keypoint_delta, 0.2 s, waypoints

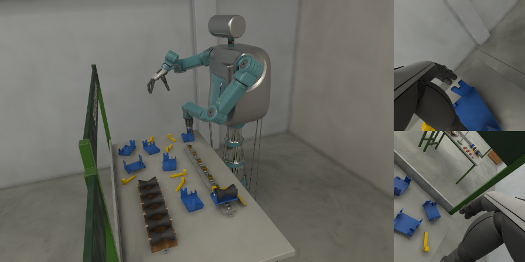R -263 482 1702, 0 100 0, -94 0 -34, 96, tips 15 -12 123, 21 106 124, 4 106 125. L -88 780 1735, 0 100 0, 20 0 -98, 96, tips 15 21 118, 21 -114 120, 4 -114 121. Base. Camera 849, -2 42 91, 100 5 0

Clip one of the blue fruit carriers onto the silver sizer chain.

R500500500 L500521499499501501499501501t500495502i500505503m500506503
